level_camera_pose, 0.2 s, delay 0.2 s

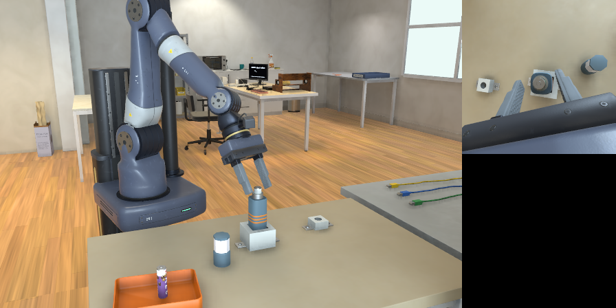R 60 330 928, 35 84 -41, -75 -1 -66, 54. Camera 480, 0 26 97, 100 1 0
R515583482535584459425499434054

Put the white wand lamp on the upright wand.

R511575478528589464421500439054
